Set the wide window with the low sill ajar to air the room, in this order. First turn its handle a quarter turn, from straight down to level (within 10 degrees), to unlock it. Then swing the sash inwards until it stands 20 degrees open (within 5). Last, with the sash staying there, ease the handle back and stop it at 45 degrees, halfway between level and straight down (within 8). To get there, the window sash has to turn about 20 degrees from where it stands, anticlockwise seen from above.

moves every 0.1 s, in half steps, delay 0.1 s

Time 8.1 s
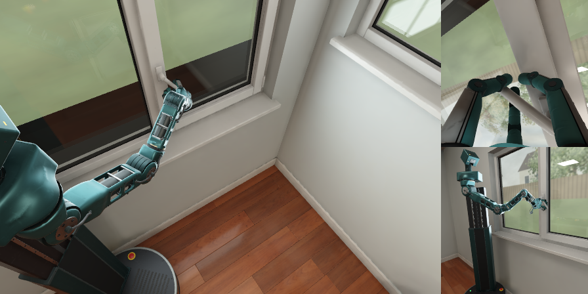C555 R455712479462530588432427495014t500487653i514508652m485508652e439714378

R542458525530502462500
R538454523530502462500
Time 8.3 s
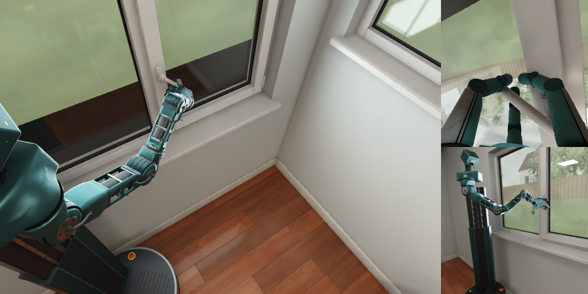C555 R458710481466527590422438489014t500488653i514508652m485508652e437716377

R534450522530500462500
R531446519530500462500
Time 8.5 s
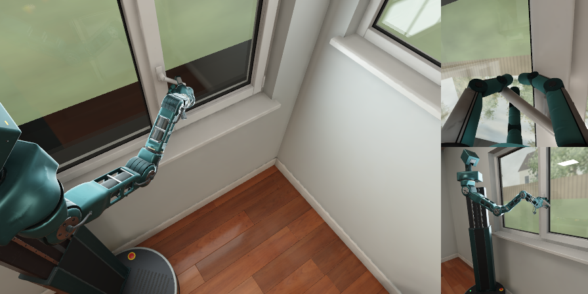C555 R460708482469524592416448485013t500488653i514508652m485508652e437718376

R529444518530500462500
R524442516530500462500
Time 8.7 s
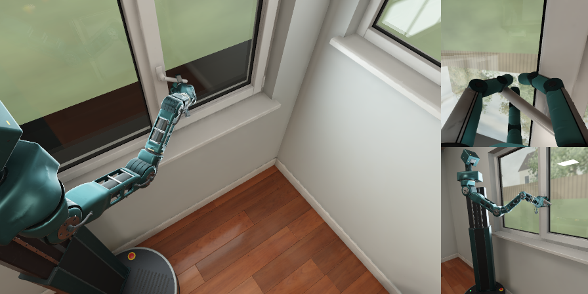C555 R462706484471521593411459481013t500489652i514508652m485508652e436719375

R521438512531500460500
R515434510531500460500
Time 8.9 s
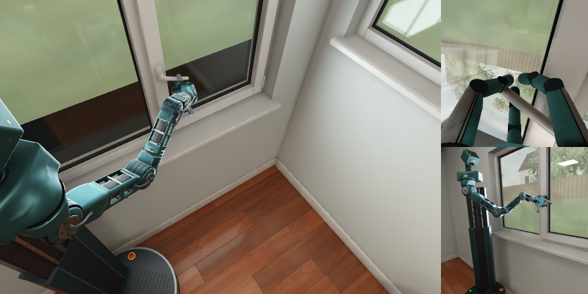C555 R463704484473517595406472479012t500489652i514508652m485508652e435720374

R512434509530498462500
R509436506528498468500
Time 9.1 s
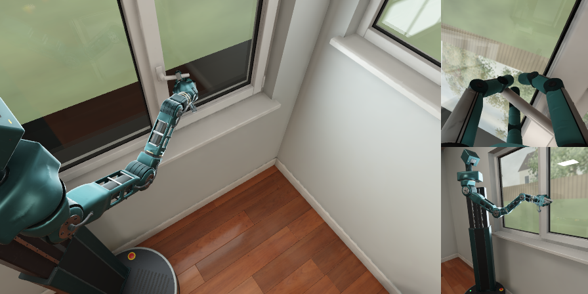C555 R464701485475513596404485477012t500490652i514508652m485508652e435721374

R505438504525498473500
R501444503520500482500
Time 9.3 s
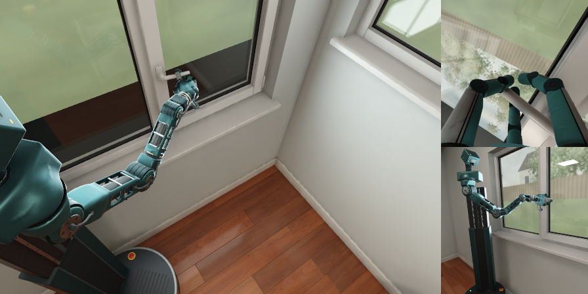C555 R465699486476510596403493476012t500490652i514508652m485508652e434722373

hold
hold
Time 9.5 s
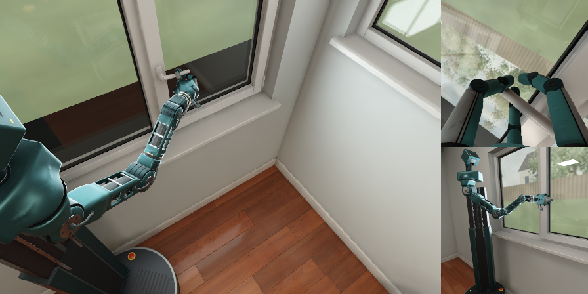C555 R465699486476509597403496477012t500491652i514508652m485508652e434722373

R498456499
R498454499509498493500
R498448499514498486500
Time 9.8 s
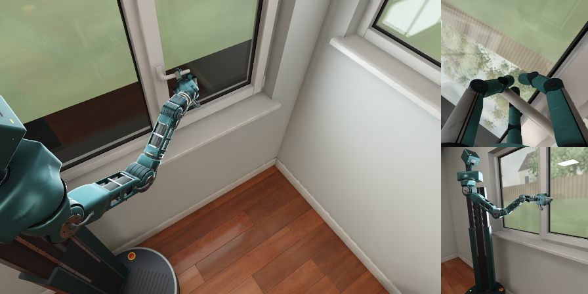C555 R465699486476509597403496477012t500491652i514508652m485508652e434723373

R498442499521498480500
R500444494518496481500
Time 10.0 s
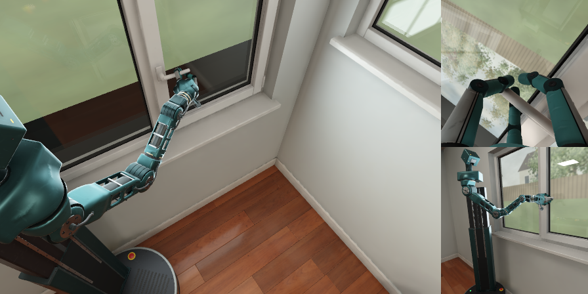C555 R465698486477508597403500477012t500491652i514508652m485508652e434723373

R506450485513494488500
R517460472507492498500
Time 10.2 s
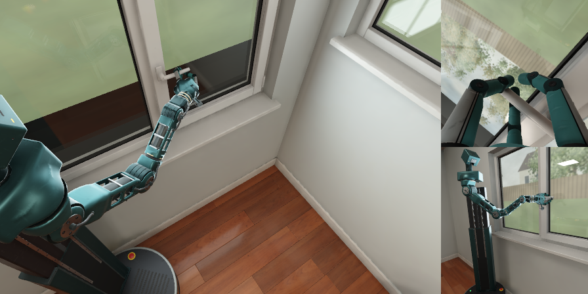C555 R466697486475506597403505475012t500491652i514508652m485509652e435723372

R529468458504492506500
R543476444501490509500
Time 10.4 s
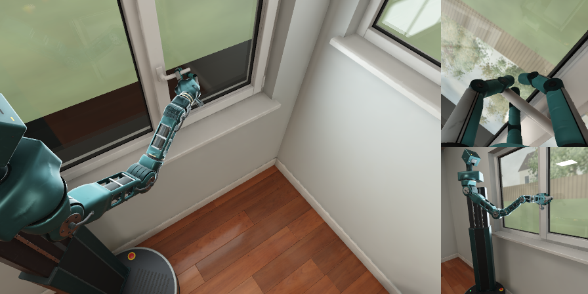C555 R467697483473506596404502473012t500491652i514508652m485509653e437723371

R553484437499488508500
R562480436500486504500t500497500m497502500
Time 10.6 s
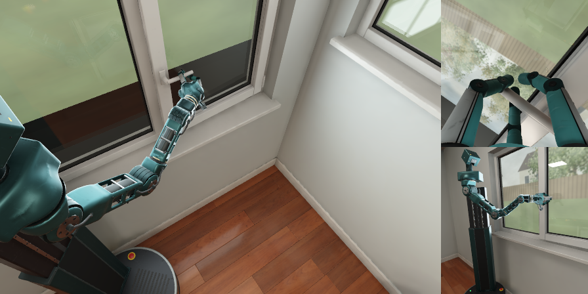C555 R472697478469507595405498469012t500489652i514508652m486508652e441723369

R562480440502486501500t500496500m494503500
R556482449503486499500m492505500
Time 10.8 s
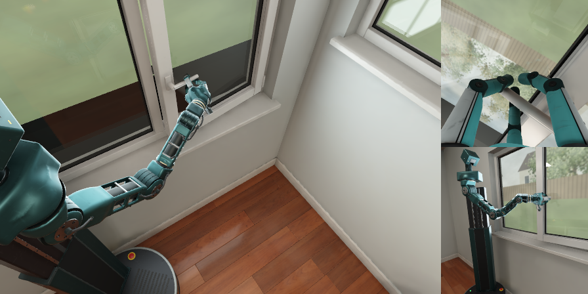C555 R478697471465507593407497465014t500490651i514508652m483510652e445723366

R552486454503486499500t500493502m496503500
R551486458503486497500t500491504m501500500
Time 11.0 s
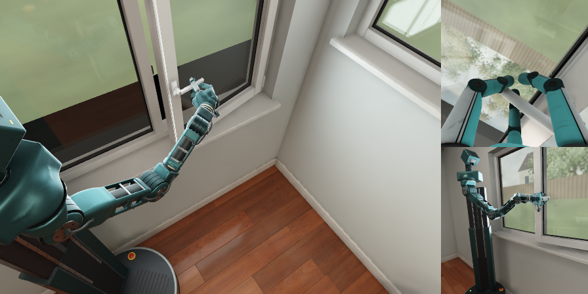C555 R482697468461507592408496461017t500490651i514508652m480512652e448722365

R552486460503488497500t500490505m503498500
R549486463503490499500t500492505m503498500
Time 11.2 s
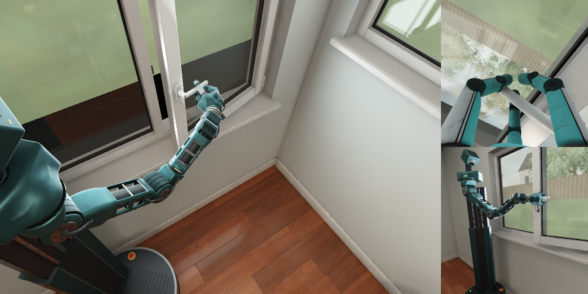C555 R488697463456507590410497456019t500485653i514508652m481511652e454719362

R545486468503492499500t500496504
R539488472503494499500t500501501m502499500
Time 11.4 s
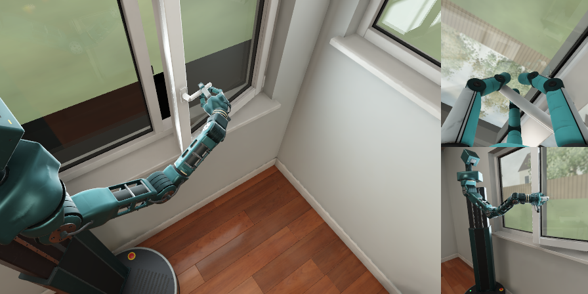C555 R492697460453507588412497453019t500484655i514508652m481511653e457717360

R532488478503494499500t500505498m503498500
R523490485502496501500t500507495m505497499
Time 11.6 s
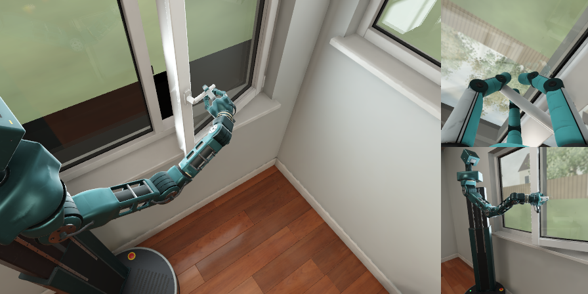C555 R496697457452506587413497452018t500485655i514508652m482511653e460715359

R515492489499496502500t500508493m506497499
R506494490497498503500t500506493m506497498
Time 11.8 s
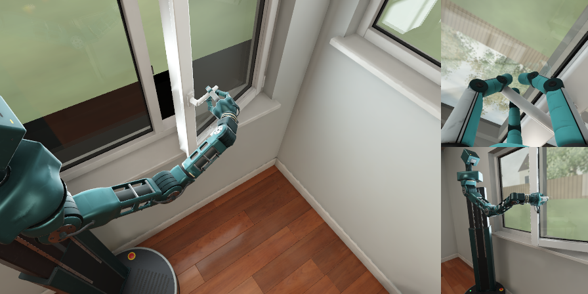C555 R498697457450506587413496451014t500488652i514508652m484509653e461713359

R502496490495498502500t500506493
Rt500504496m502499498
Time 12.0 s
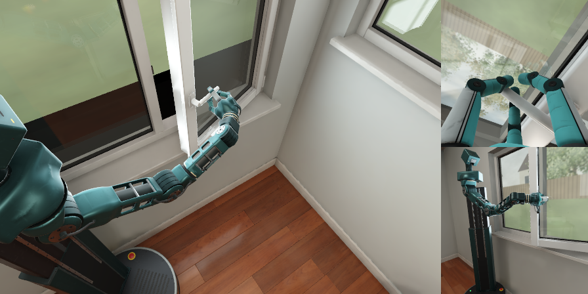C555 R498697457450507586414494450011t500491648i514508652m486508652e462712359

hold
hold
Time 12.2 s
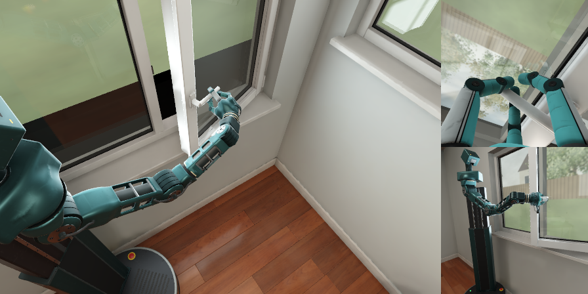C555 R498697456449508586414493450011t500491648i514508652m486508651e462712359

hold
Rt500497506i509505499m491505499
Rt500502505i511507501m489506500
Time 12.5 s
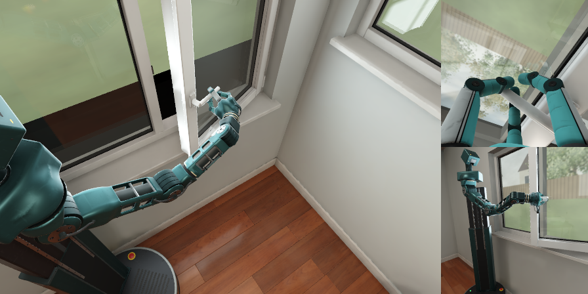C555 R498697456450508586414493450014t500490649i515509652m484509651e462712359

R498496495500500500500t500504504i513507502m490506500
Rt500500504i514508502m487508501
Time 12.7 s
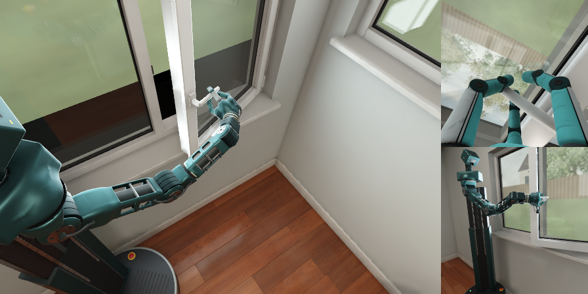C555 R498697456450508586414493450026t500490654i524514653m477513651e462712359

Rt500498502i514508501m486508501
Rt500495500i513508500m485509501
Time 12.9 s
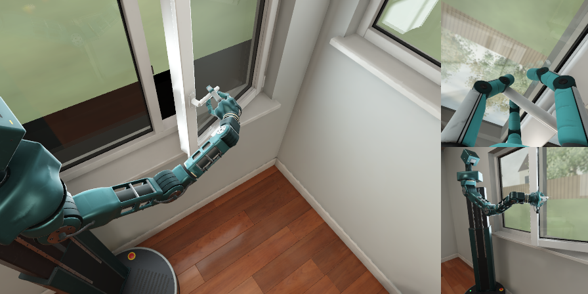C555 R498696456449508586414493450039t500490655i532518654m469518652e462712359

R498496499t500489498i513508499m485509500
Ri512507498m488507499
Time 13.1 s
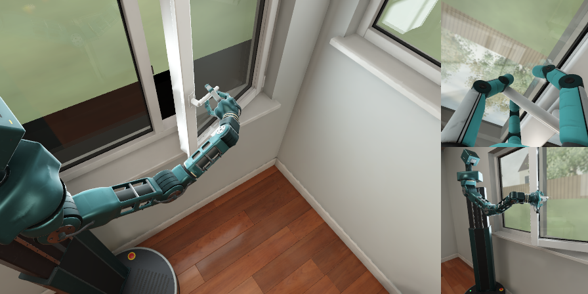C555 R498696456449508586414493450054t500487654i540523654m460523652e462712359

Rt500489497
Rt500497497
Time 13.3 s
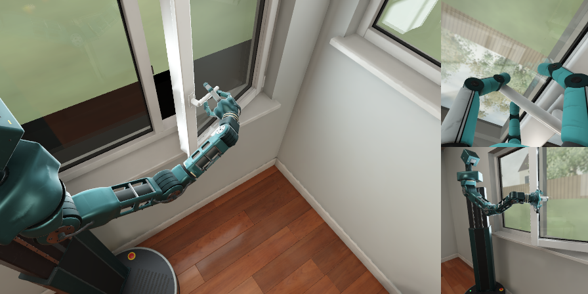C555 R498696456449508586414493450068t500481652i546527652m454527651e462712359

Rt500504498i502501500
R501498498t500509499
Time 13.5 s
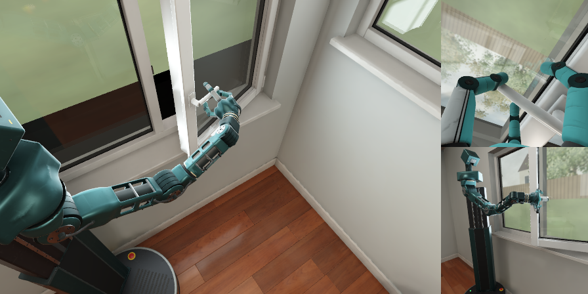C555 R498696456449508586414493450070t500481650i548528652m453527651e462712359

R499500497t500508500
R495510496500500500500
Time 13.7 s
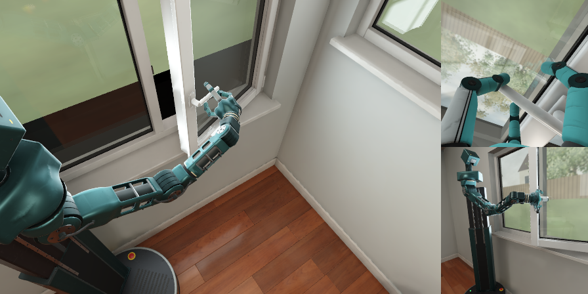C555 R499697456450508586414493450067t500485651i548528652m452527651e462712359

R495520496499500502500t500505499
R506520490t500504499
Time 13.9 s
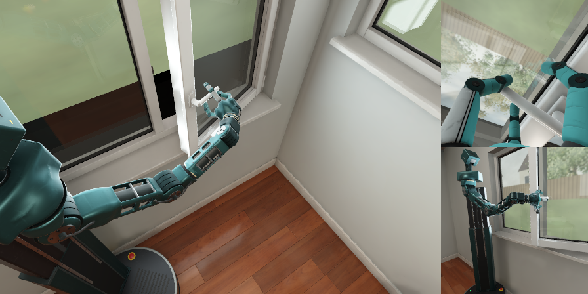C555 R498698456450508586414493450065t500489650i548528652m452527651e462713359

R522512483m499500501
R539500472
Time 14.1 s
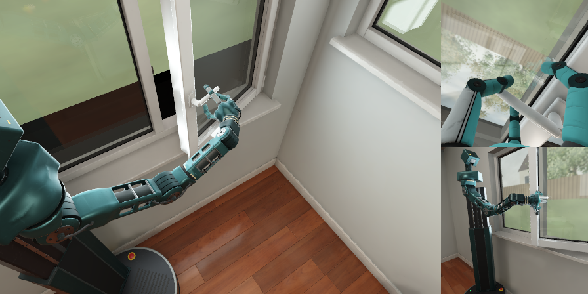C555 R500699454450508586414492450064t500491650i548528652m452528651e463712358

R547488467498500499500
R544466470
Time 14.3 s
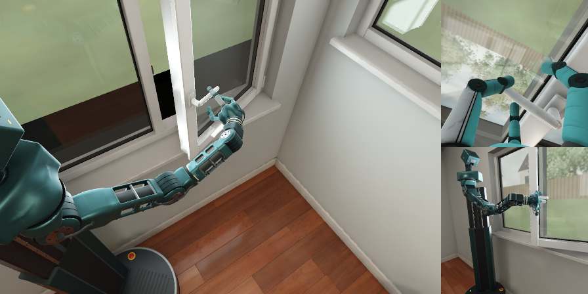C555 R505699451450508586414492450064t500491650i548528652m451528652e466710356

R526446482
R502442501
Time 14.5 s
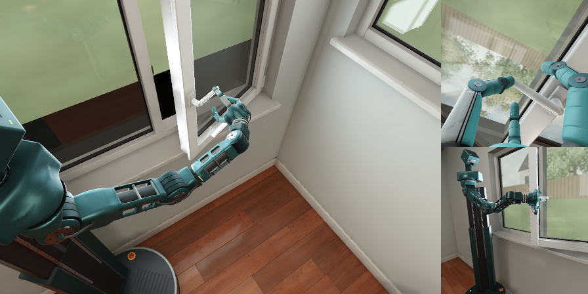C555 R508693449450508586414492450064t500491650i548528652m452528652e469706356

R481450516
R463472528
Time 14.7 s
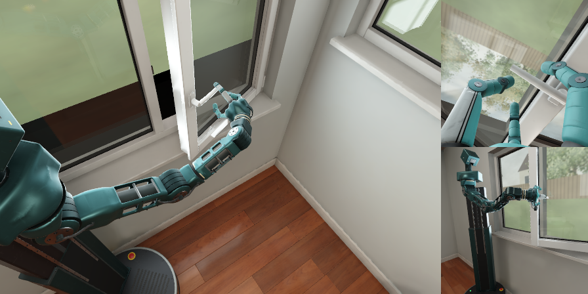C555 R507688450450509586414492450064t500491650i548528652m452528652e469704357

R455492534
R458506531
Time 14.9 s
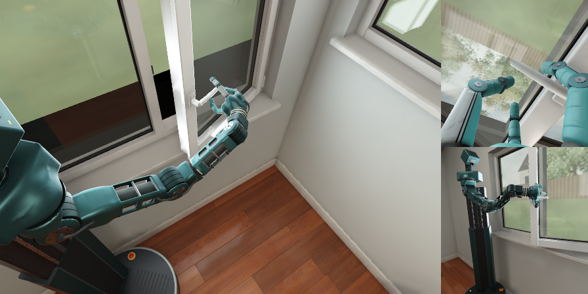C555 R502687453450509586414492450064t500491650i548528652m452528652e466706359

R470506523
R486510509
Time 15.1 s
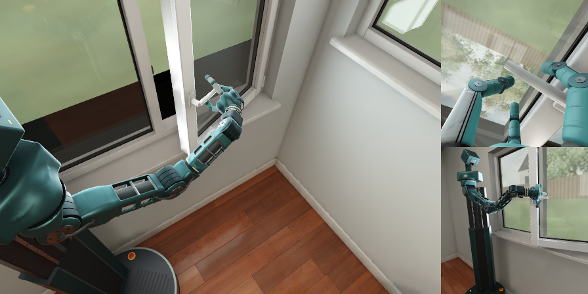C555 R499688456450509586414492450064t500491650i548528652m452528652e464708361

R496514500499500502500
R501524496491502505500
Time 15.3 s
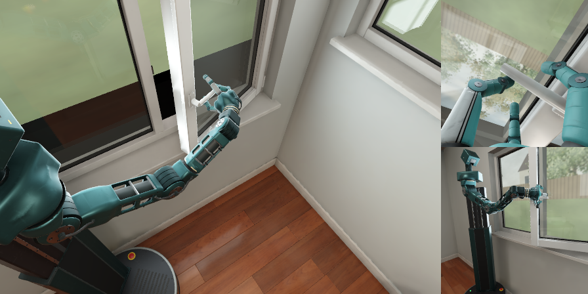C555 R498689456450509586414492450064t500491650i548528652m452528652e464708361

R501536496483504511500t500501499
R501548498473504515500t500502499
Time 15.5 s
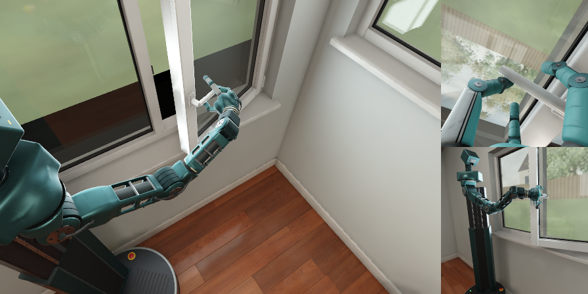C555 R498689456451510586413488452064t500490650i548528652m452528652e464708361

R499560497466504521500
R500570496460502525500t500503499
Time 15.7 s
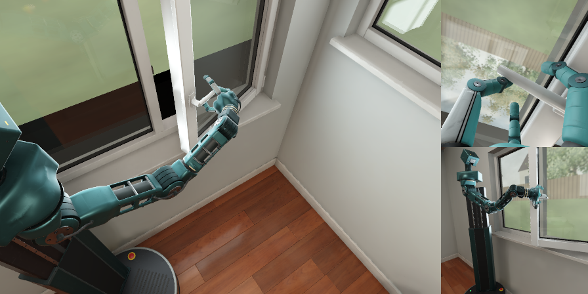C555 R498691456451514586413479455066t500489651i548528652m452528652e464707362

R497572492460502525500
R494566489458502524500
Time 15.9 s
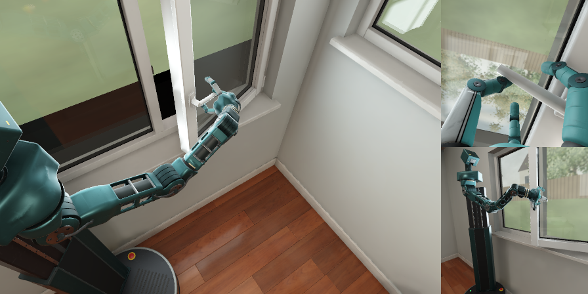C555 R498695456451520585415468458065t500490650i548528652m452528652e464705362

R489562485458502524500
R486556480458500524500
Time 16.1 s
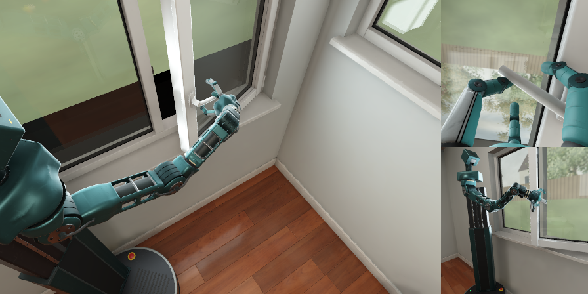C555 R497699456450527583417457464064t500490650i548528652m452528652e465703363

R483556476461500523500
R483550476463500522500
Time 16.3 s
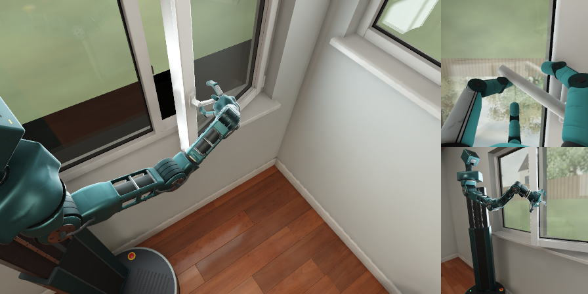C555 R497702455448532579420448470064t500490650i548528652m452528652e465700365

R482546476469500520500
R482538474473500515500
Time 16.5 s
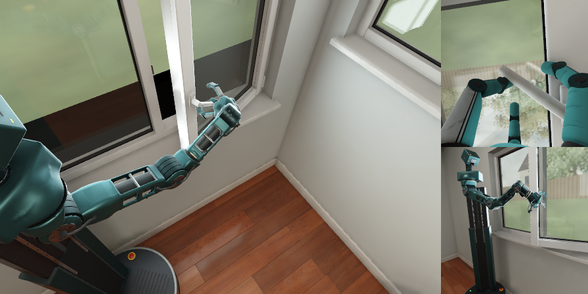C555 R496704454447536577424441475064t500491650i548528652m452528652e466698366

R483532476479498511500
R485526479486498508500
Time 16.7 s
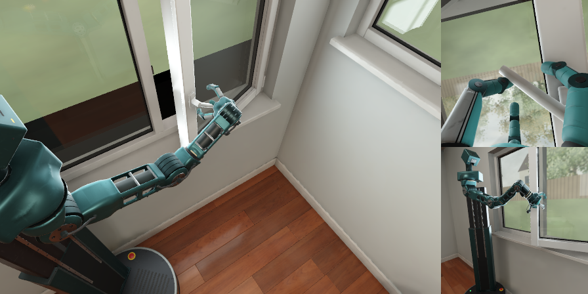C555 R496706453446539575425437479064t500491650i548528652m452528652e466696366

hold
hold
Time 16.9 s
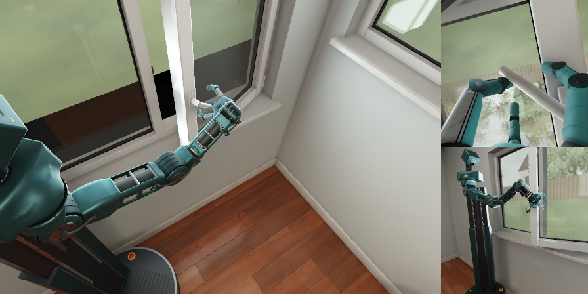C555 R495706453446539574426436479064t500491650i548528652m452528652e466696366

hold
R497506492495498502500t500465502i487492500m513492500
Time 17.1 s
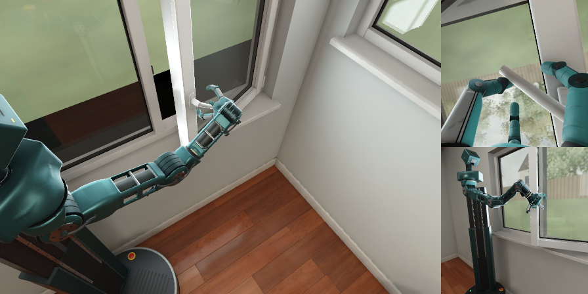C555 R495706453446539574426436479064t500491650i548528652m452528652e466696366

R506496502498498499500t500453500i492495500m509495500
R511492504501500498500t500449500i499499500m501499500
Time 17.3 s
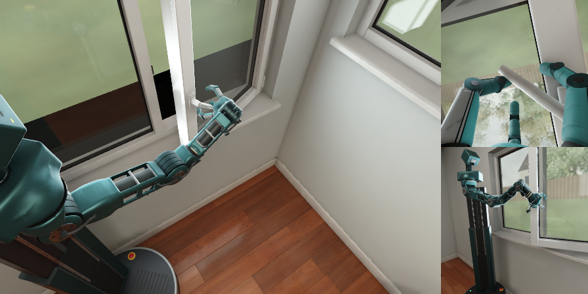C555 R495705453445540573426436479069t500466652i540523652m460523652e467693367

R516492504503502497500t500459495i509505500m491505500
R523490496505502498500t500483500i514508500m486508500
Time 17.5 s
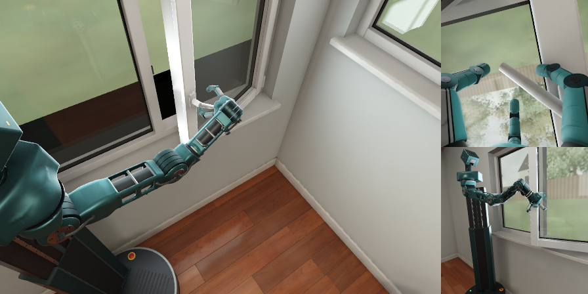C555 R497704453445540574425437478093t500437649i544525653m456525652e467691367

R531492482505500498500t500493502i515509500m485509500
R538486463505500498500t500496504i516509500m484509500
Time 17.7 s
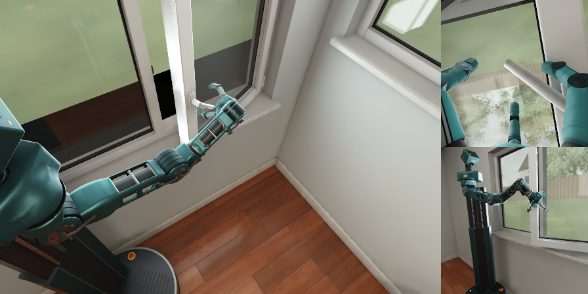C555 R500704452446539575425438477112t500430650i553531653m447531653e468691366

R542478448503500497500t500491502i516509500m484509500
R546472437503500497500t500488501i515509499m485509500
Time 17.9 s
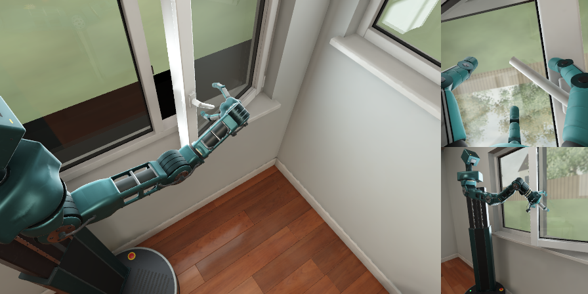C555 R504702447446538575424439477131t500425652i564537653m436537653e471690363

R545466434
R542468437t500495500
